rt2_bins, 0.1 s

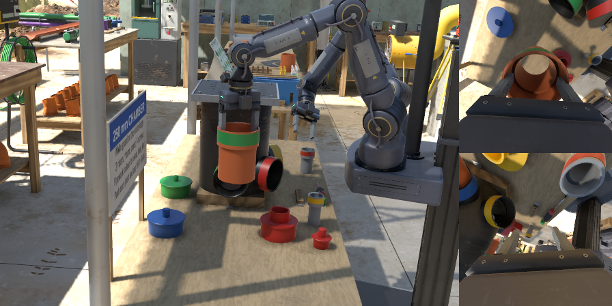R 386 -229 852, -15 70 -70, -77 -53 -37, 70. L 453 415 1002, -1 0 -100, -71 -71 0, 91. Base. Camera -16 1867 1420, 31 -90 -30, -94 -33 4

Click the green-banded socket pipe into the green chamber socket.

0 127 130 129 128 128 128 94 127 130 127 127 128 128 39 124 140 125
